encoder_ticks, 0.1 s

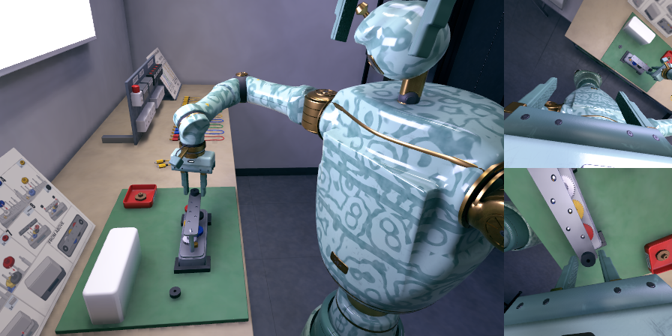R joints 97 77 -95 122 -125 103 135, 389 -358 132, 1 0 -100, 85 -53 1, 38. L joints 170 22 -102 81 -91 145 -173, 298 107 595, 17 0 -99, 0 -100 0, 110. Torso joints 328. Base. Camera 594 389 631, -40 -78 -48, -90 44 4
3154,2928,964,3435,625,3215,3583,38,3988,2302,891,2974,1016,3695,77,110,328,0,0,2048

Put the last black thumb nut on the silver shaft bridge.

3158,2928,967,3435,626,3221,3584,38,3988,2302,891,2974,1016,3695,77,110,328,0,0,2048
